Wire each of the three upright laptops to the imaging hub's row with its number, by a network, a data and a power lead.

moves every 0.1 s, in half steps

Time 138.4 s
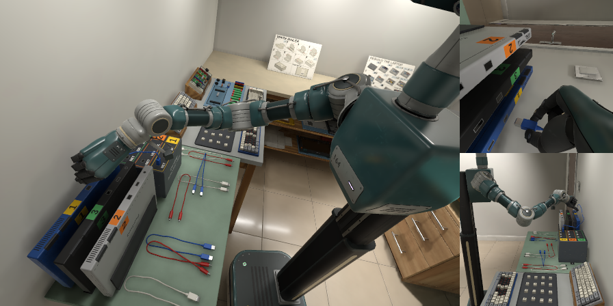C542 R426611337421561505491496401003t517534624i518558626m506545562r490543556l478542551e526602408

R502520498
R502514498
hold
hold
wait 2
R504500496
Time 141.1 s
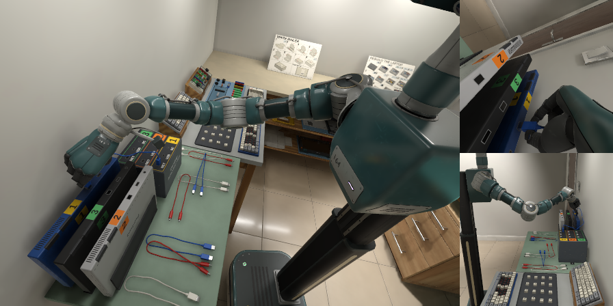C542 R426616337449586499484490402003t517533625i516558625m506545562r490543556l478542551e519595402

R504504496t504522492i503481492m500500501r500499501
R506508496502502500500t506532486i506471486
R506514498502504500500t506534484i506469484
R506518500502508500500r500501499
R502520502496506500500
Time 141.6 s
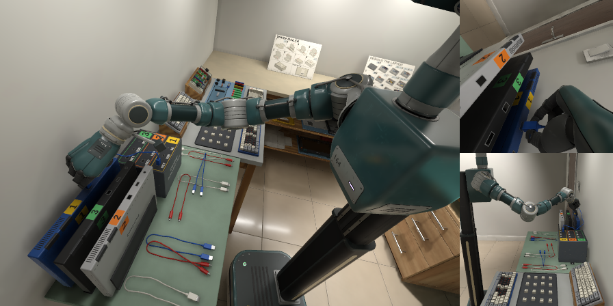C542 R426618337449586501481490402002t515535624i516558625m506545563r490543556l478542551e520596402

R498522506492502501500m500500499
R499524508488498501500i506468483
R503524508488496501500
R504524504496502500500
R506524498508510497500
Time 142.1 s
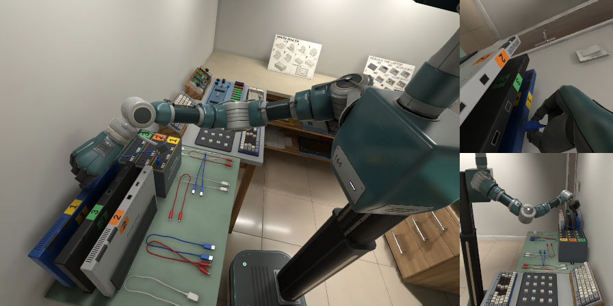C542 R426619338447584494481482404001t514536624i516559626m506545562r490543556l478542551e523599404

R504522496516514495500t509531486
R500518496516512495500
R498518500506502498500
R498516506496492500500
R500512504496488500500
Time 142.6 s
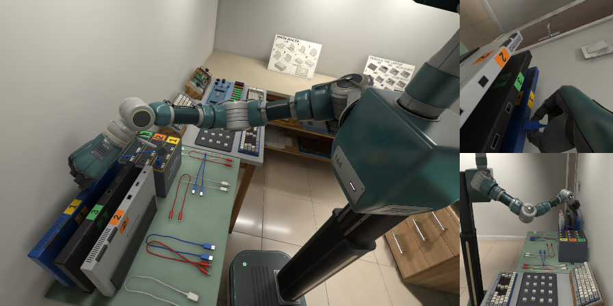C542 R426619337448585499479486403001t514536624i516559626m506545562r490543556l478542551e522598403

R502506502502490498500
R504506500504494498500
hold
hold
R502502498t505516494i503482493
R504496498t499500500i500499500
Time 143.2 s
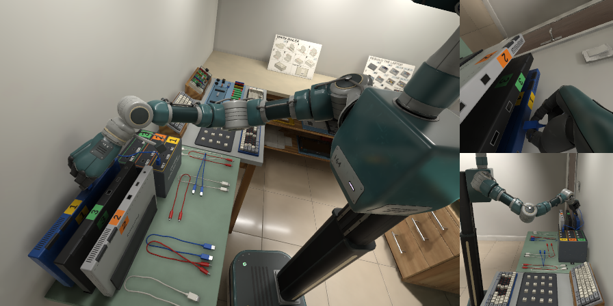C542 R426619337448586498483487402002t515535624i516559626m506545562r490543556l478542551e521598403

R508488497t500499500i500501500
R514476499t500499500i499501500
R524460500t501499499i500501499
R534452499500500500500t501498499i500502499
R552458496499498490500t500496500i499504499m500499504r500498503l501498502
